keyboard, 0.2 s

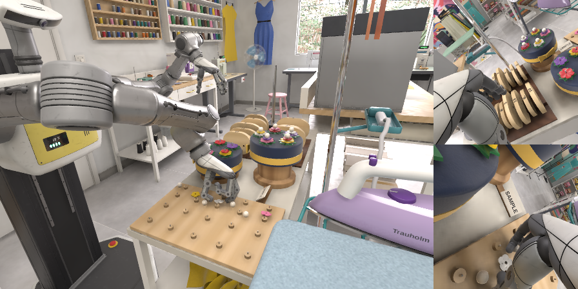R -14 432 591, -12 94 -31, 99 10 -8, 21, tips 15 25 122, 17 76 124, 7 47 80, -11 43 71. L -40 183 1060, 0 100 0, -93 0 37, 104, tips 9 10 133, 25 -112 135, 6 -113 135, -11 -113 131. Base. Camera 452, -2 38 92, 100 5 0

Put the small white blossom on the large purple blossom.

R> x4 thumb 1 3 0 index 1 -4 0
